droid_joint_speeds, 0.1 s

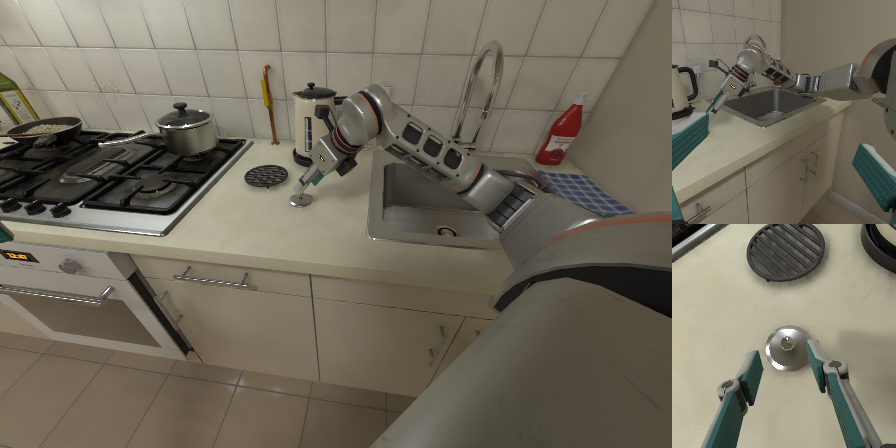R joints 57 54 -34 110 -151 98 -7, 671 -356 972, 61 16 -78, 26 -97 0, 50. L joints 37 23 -2 126 -100 96 -65, 425 93 1143, -6 -100 -7, -98 7 -18, 144. Torso joints 234. Camera 142 -51 1330, 62 -46 -63, -60 -80 0

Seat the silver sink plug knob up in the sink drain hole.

[-0.03, -0.07, -0.03, -0.11, -0.04, -0.09, -0.02, 0.65, 0.00, 0.00, 0.00, 0.00, 0.00, 0.00, 0.00, 0.00, 0.000]
